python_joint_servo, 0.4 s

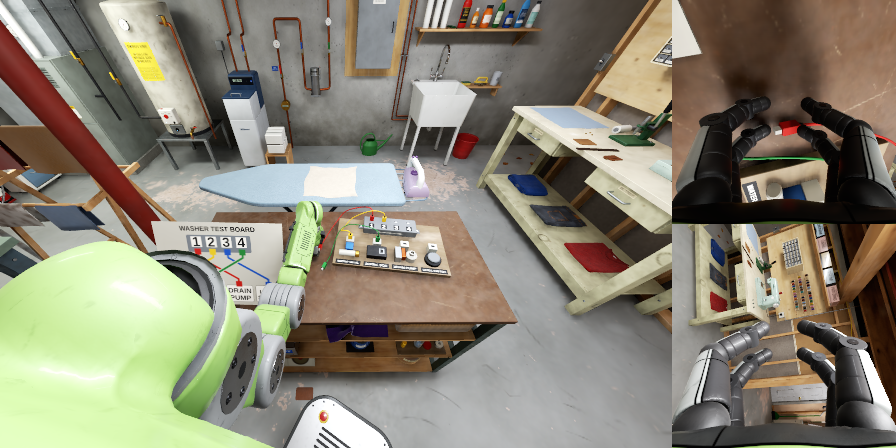R joints 41 -7 92 59 39 -73 22, 579 -538 567, 90 -41 -11, 0 -24 97, 30, tips 18 -23 147, 18 23 147, -18 23 147, -18 -23 147. L joints 21 11 35 54 145 105 -38, 580 400 24, 19 11 -98, 94 27 21, 33, tips 19 26 146, 18 -23 146, -18 -24 146, -18 24 146. Torso joints 766. Base. Head 29 46. Camera 104 38 774, 61 33 -72, 48 -88 0
right.servo_j([0.717, -0.116, 1.610, 1.027, 0.678, -1.273, 0.388])
right.gripper.move(0.030)
right.move_thumb(0.018, -0.023, 0.147)
right.move_index(0.018, 0.023, 0.147)
right.move_middle(-0.018, 0.023, 0.147)
right.move_ring(-0.018, -0.023, 0.147)
left.servo_j([0.373, 0.184, 0.614, 0.938, 2.536, 1.833, -0.671])
left.gripper.move(0.033)
left.move_thumb(0.019, 0.026, 0.146)
left.move_index(0.018, -0.023, 0.146)
left.move_middle(-0.018, -0.024, 0.146)
left.move_ring(-0.018, 0.024, 0.146)
torso.move(0.766)
base.move(0.000, 0.000, 0.000)
head.move(0.500, 0.802)

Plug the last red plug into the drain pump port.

right.servo_j([0.717, -0.117, 1.610, 1.027, 0.679, -1.273, 0.389])
right.move_thumb(0.018, -0.023, 0.146)
right.move_index(0.018, 0.022, 0.146)
right.move_middle(-0.018, 0.022, 0.146)
left.servo_j([0.372, 0.187, 0.611, 0.934, 2.531, 1.831, -0.668])
left.gripper.move(0.043)
left.move_thumb(0.019, 0.030, 0.147)
left.move_index(0.018, -0.030, 0.147)
left.move_middle(-0.018, -0.028, 0.147)
left.move_ring(-0.018, 0.031, 0.147)
